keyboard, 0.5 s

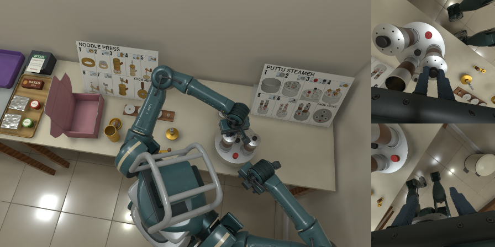R 238 1094 194, -1 100 0, 65 1 -76, 67. L 186 1110 407, 1 100 0, -98 1 -19, 17. Base. Camera 1395, 0 93 38, 100 0 0

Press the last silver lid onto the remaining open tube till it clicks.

L> a1 z13
